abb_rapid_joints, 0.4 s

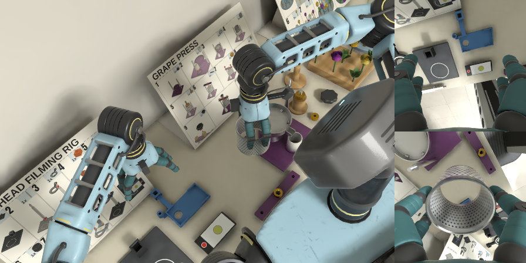R joints 116 26 -92 111 -65 90 107, 358 -27 269, 0 1 -100, -93 38 0, 74, tips 19 -44 131, 19 46 131, -19 46 131, -19 -44 131. L joints 118 66 -101 118 -73 98 -38, 401 256 253, 0 0 -100, 0 -100 0, 112, tips 19 66 131, 19 -66 131, -19 -66 131, -19 66 131. Torso joints 656. Base. Camera -52 271 1014, 53 -20 -82, -51 -85 -13
T_ROB_R: MoveAbsJ [115.5,26.0,-91.6,111.4,-65.2,90.1,107.4], vmax, fine, tool0;
T_ROB_R: g_MoveTo 73.6;
T_ROB_R: Set_thumb [19.2,-43.9,130.9];
T_ROB_R: Set_index [18.6,45.9,131.4];
T_ROB_R: Set_middle [-18.6,45.9,131.1];
T_ROB_R: Set_ring [-18.6,-44.3,131.1];
T_ROB_L: MoveAbsJ [118.0,66.1,-100.6,118.1,-72.9,98.0,-37.8], vmax, fine, tool0;
T_ROB_L: g_MoveTo 111.7;
T_ROB_L: Set_thumb [18.6,66.1,131.0];
T_ROB_L: Set_index [18.6,-66.1,131.0];
T_ROB_L: Set_middle [-18.6,-66.1,131.0];
T_ROB_L: Set_ring [-18.6,66.1,131.0];
Set_torso [656.3];
Set_base [0.0,0.0,0.0];

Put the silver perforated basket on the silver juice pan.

T_ROB_R: MoveAbsJ [117.2,37.8,-91.3,104.6,-65.1,99.1,90.9], vmax, fine, tool0;
T_ROB_R: g_MoveTo 58.9;
T_ROB_R: Set_thumb [18.7,-26.2,129.9];
T_ROB_R: Set_index [18.6,18.9,129.2];
T_ROB_R: Set_middle [-18.6,17.8,128.7];
T_ROB_R: Set_ring [-18.6,-16.5,127.8];
Set_base [0.1,0.0,0.0];
